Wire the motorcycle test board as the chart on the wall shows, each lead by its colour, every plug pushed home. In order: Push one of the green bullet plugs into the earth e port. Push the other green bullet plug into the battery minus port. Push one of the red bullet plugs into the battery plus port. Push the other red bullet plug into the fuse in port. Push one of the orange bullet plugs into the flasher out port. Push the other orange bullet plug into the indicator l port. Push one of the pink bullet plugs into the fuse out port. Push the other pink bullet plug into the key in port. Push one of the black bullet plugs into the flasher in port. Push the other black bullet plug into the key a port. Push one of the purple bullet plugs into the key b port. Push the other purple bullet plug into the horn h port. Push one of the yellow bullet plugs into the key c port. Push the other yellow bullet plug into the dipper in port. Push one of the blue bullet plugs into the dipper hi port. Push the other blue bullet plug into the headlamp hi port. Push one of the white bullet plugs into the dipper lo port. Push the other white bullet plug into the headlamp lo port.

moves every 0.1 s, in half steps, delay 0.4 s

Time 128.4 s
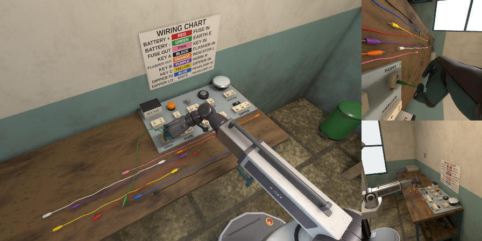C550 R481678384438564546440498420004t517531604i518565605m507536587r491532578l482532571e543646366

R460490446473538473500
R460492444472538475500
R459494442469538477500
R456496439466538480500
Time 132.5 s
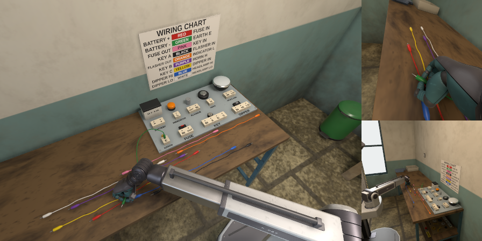C550 R436710311503594467402508515000t518535603i519558602m507536586r491532578l482532570e486662319

Rm500499496r500499496l501499496
Rm500499496r500499496l501500497
Rm500499496r500499496l501500497
Rm500499496r500499496
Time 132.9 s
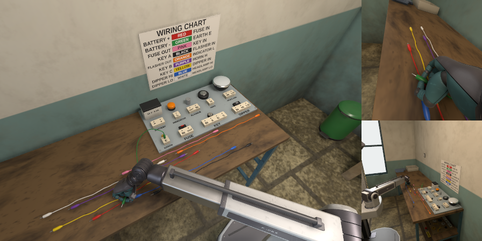C550 R436710311503594467402508516000t519537603i520558602m507533581r492530573l483531564e486662319

hold
Rm500500497r500500496l500501499
hold
hold
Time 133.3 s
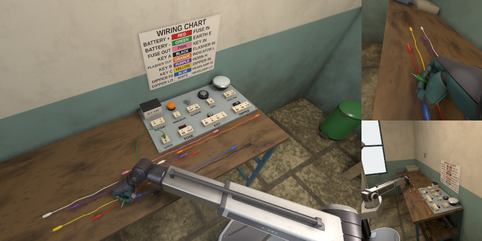C550 R436710311503594467402508515000t519537603i519558602m507532576r492529569l484530560e486662319

Rm500501498r500500497l500501500
R501508501t500504498i501495498
R501502501t500508497i501492497m500501499r500501498l500500501
R501492501t500509496i501491496
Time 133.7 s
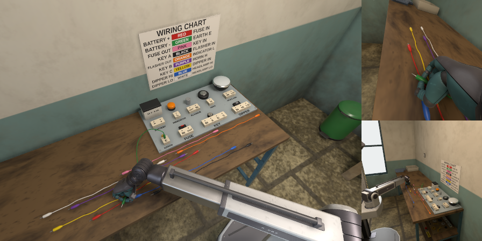C550 R436710311502594467402508515000t519537603i519558602m507532572r492528566l484530557e486662319

R503478503t500509495l501500501
R506464506501498499500t501509495l501500500
R514444514508496500500t500505497i501494497m500500499r499500498
R521428524514492500500t501504498i501495498
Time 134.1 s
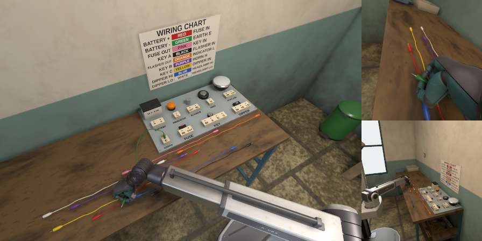C550 R436710311503594467402508515000t519537603i519558602m507533570r492529564l483531557e486661319

R531412534521490499500
R540402542527488499500t501505497i501494496
R550402549528486500500t501506497i502492496r500500499
R554408554530484501500t501507496i502491495
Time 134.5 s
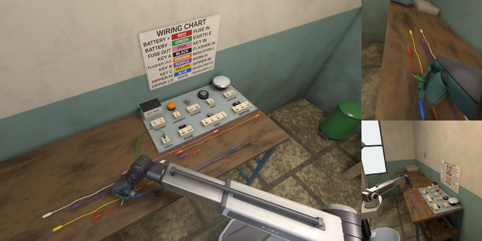C550 R437703312504595470401508514000t517537603i519558603m507533570r492529564l483531557e487655319

R560420562531484500500t501508495
R567434572531486500500t501510495i501490494
R569454583530486501500t501510494
R565472593528486503500
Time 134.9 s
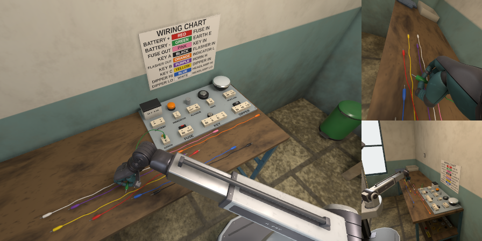C550 R444686320505599485401507508000t518537604i519558604m507533570r492529564l483531556e493636320

R547486606528488503500
R526494616525490503500
R504500617524490504500
R490502617524488504500
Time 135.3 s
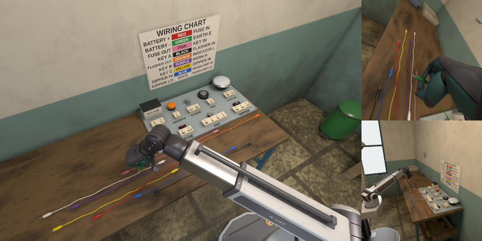C550 R457670334505600508400505499000t517537604i519557604m507533570r492529564l483531556e506624325

R483500619524490504500
R480500619525490506500
R480500619524490507500
R482500617524490507500
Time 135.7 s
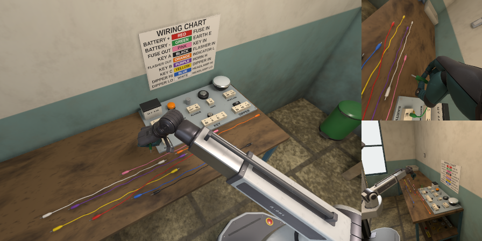C550 R466667357501596527401504491000t517537603i519558604m507533570r492529564l483531556e513624339

R482500617524490507500
R482502617523490508500
R483512616524490510500
R483526610525490511500
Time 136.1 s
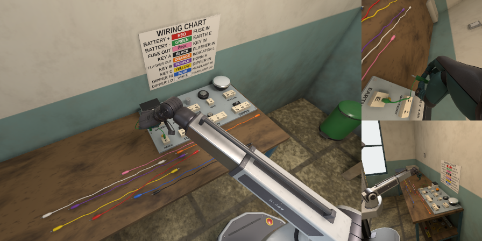C550 R461667386494589546402503482000t517537603i519558604m507533570r492529564l483531556e510626357

R486554585524490510500
R492580557523492508500
R496586527516494507500
R500574508
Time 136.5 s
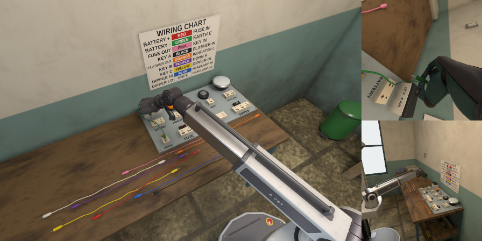C550 R458667411486579559403501475000t517537603i519558604m507533570r492529564l483531556e509630375

R503550500t502508496i502491495
R501528499t501505498i501494497
R500514500t501504498i500495497
R501510501500500500500i500495497
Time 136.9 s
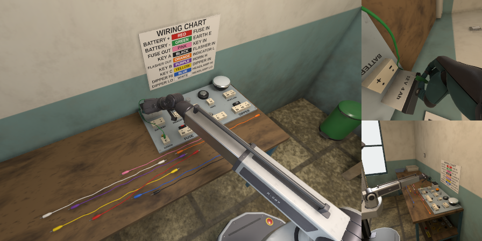C550 R455679425478569569405500469000t517537603i519558604m507533570r492529564l483531556e509646384

R501506501
hold
hold
hold
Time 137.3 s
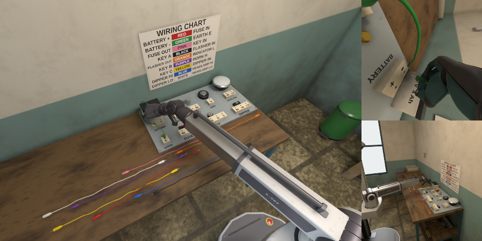C550 R455688425477568570405500469000t517537604i519558604m507533570r492529564l483531556e510653383

R499512501
R499524501497500500500
R499520501
R500512503
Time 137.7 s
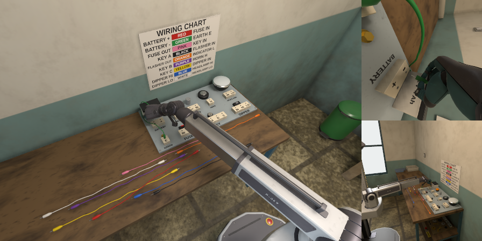C550 R455690425477568570405500469000t518537604i519558604m507533570r492529564l483531556e510654383

hold
Ri501494496
Rt501506497i501493496
Rt502507496i502492495
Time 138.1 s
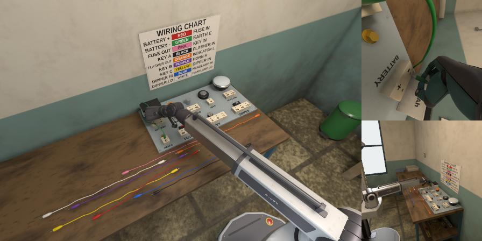C550 R454693425477569569405499469000t517537604i519558604m507533570r492529564l483531556e509657384

R503502500t502508496i502491495
Rt502509495i502490494
Rt501508496i501492495
Rt501505498i500495497
